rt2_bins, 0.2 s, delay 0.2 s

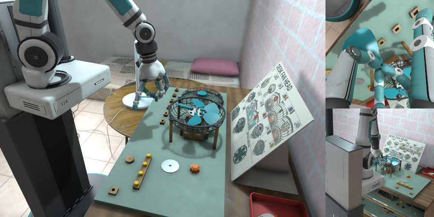R 383 199 142, 16 4 -99, 99 5 16, 6, tips 0 -10 132, 94 -30 144, 7 9 133, -7 9 132, -111 -36 130. Base. Camera 731 -505 567, -35 78 -52, 91 41 0

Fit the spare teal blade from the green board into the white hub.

0 166 126 134 125 135 169 255 128 128 128 128 128 128 128 128 128 128 128 128 128 128 128 128 128 128
